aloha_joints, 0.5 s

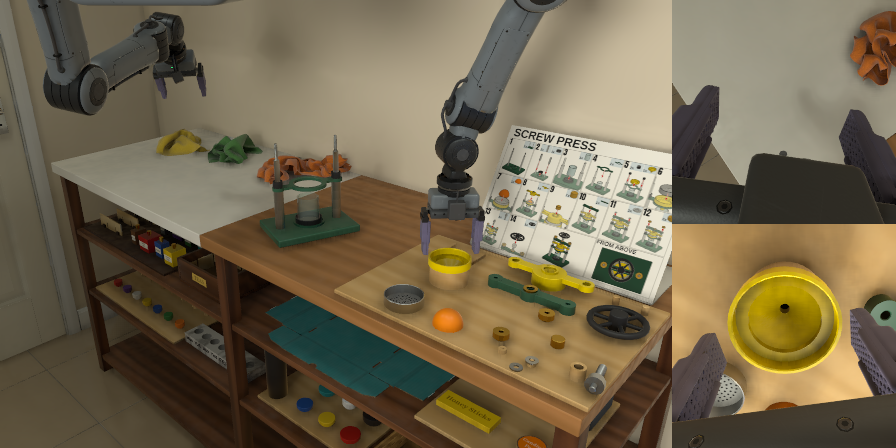R joints 50 63 -114 91 -29 -17 -83, 271 -421 90, 0 0 -100, 26 -97 0, 94. L joints 12 10 -2 94 3 -73 18, 607 324 320, 54 16 -83, 31 -95 2, 94. Torso joints 781. Base. Camera -896 -480 648, 89 23 -40, 24 -97 -2
[0.209, 0.166, -0.040, 1.647, 0.056, -1.282, 0.322, 1.00, 0.876, 1.099, -1.996, 1.583, -0.512, -0.304, -1.455, 1.00, 0.781, 0.000, 0.000, 0.000]

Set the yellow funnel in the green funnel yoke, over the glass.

[0.209, 0.166, -0.040, 1.648, 0.056, -1.284, 0.322, 1.00, 0.844, 1.035, -2.016, 1.490, -0.463, -0.275, -1.455, 1.00, 0.780, 0.000, 0.000, 0.000]
